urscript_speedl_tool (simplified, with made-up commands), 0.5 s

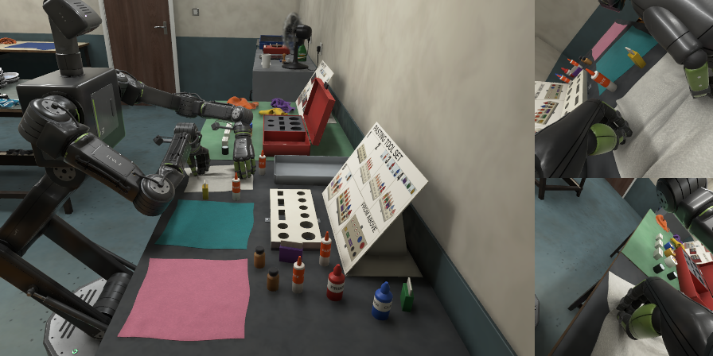R -254 605 1259, 8 100 0, -1 0 100, 0, tips 16 48 121, 21 59 125, 3 54 124, -12 52 122, -27 54 109. L -83 606 1251, 9 100 0, 1 0 100, 0, tips 14 -59 119, 22 -54 124, 3 -51 126, -13 -48 122, -28 -50 109. Base. Camera 620, 1 44 90, 100 -2 0

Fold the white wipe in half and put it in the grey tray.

right: speedl(in_tool([0.000, -0.001, 0.000, 0.00, 0.00, 0.00]), a=5)
right: rq_move(255)
right: set_thumb([-0.007, -0.037, 0.030])
right: set_index([0.001, 0.022, 0.013])
right: set_middle([-0.001, 0.013, 0.005])
right: set_ring([-0.002, 0.006, 0.000])
right: set_little([0.000, 0.005, 0.000])
left: speedl(in_tool([0.000, 0.000, 0.002, 0.00, 0.00, 0.00]), a=5)
left: rq_move(255)
left: set_thumb([0.003, -0.025, -0.016])
left: set_index([-0.002, 0.024, -0.009])
left: set_middle([0.002, 0.006, -0.007])
left: set_ring([0.000, -0.007, 0.000])
left: set_little([0.000, -0.006, 0.000])
set_base([0.000, 0.000, 0.000])
